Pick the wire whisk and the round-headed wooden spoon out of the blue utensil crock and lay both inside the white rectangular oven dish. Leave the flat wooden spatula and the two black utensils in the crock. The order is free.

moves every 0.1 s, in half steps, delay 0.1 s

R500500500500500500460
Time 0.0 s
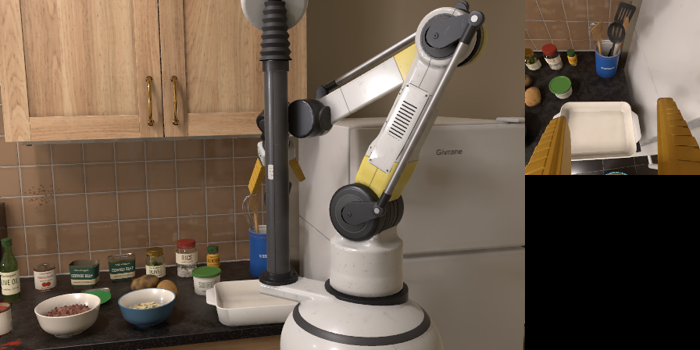C509 R507560606502573568595478521111e583476493

R503502509500506506460
R507504519500514517460
R509506533499524528500
R513506543499530534460
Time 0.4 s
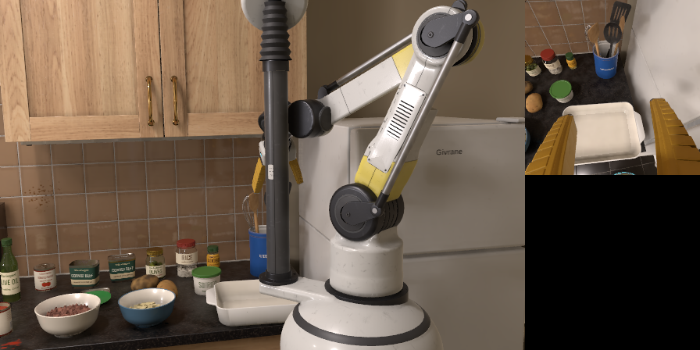C509 R508561608501573568598486514085e582476493

R513506548500534538463
R510506548500538541500
R512506547499540542500
R509506547499540542500
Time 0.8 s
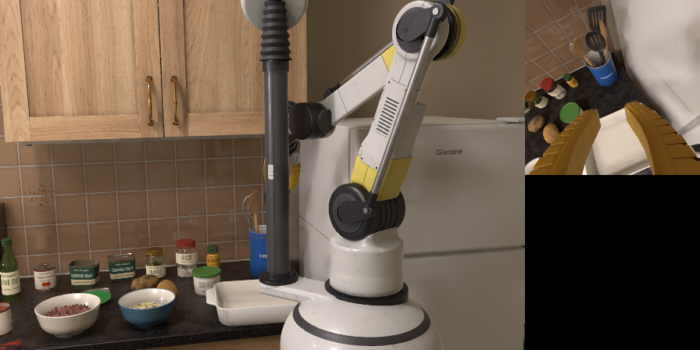C509 R510562618497573568598514489037e573473493

R509508547500542544500
R507508545499540542500
R509506544499540542500
R510506546499540542500
